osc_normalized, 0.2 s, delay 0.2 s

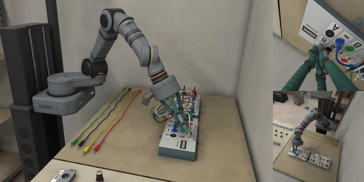R 657 -179 895, 52 -13 -85, -81 23 -53, 8. Base. Camera 670 -971 1340, -23 90 -36, 97 25 1

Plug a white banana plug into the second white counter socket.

[0.000, 0.000, 0.003, 0.000, 0.000, 0.000, 0.99, 0.000, 0.000, 0.000]
